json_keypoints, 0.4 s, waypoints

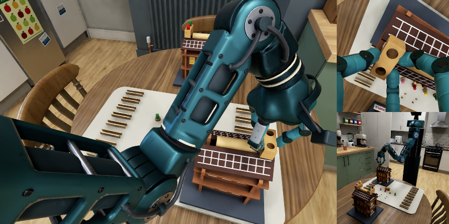R 357 -314 247, -1 -8 -100, 12 99 -8, 23, tips 0 -27 153, 14 8 149, -14 8 150. Base. Camera 100 -176 588, 66 15 -74, 17 -98 -5
{"arm": {"points": [357.7, -303.8, 366.4, 354.1, -334.8, 248.5, 359.4, -292.2, 245.0], "thumb": [0.0, -27.0, 153.2], "index": [14.1, 8.2, 149.5], "middle": [-14.0, 8.1, 150.2]}, "base": [0.0, 0.0, 0.000]}

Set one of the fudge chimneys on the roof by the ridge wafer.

{"arm": {"points": [357.4, -303.4, 366.6, 352.3, -348.6, 250.2, 361.1, -279.5, 244.0], "thumb": [0.0, -34.9, 152.1], "index": [30.0, 17.4, 152.5], "middle": [-30.0, 17.3, 152.5]}, "base": [0.4, 0.0, 0.000]}
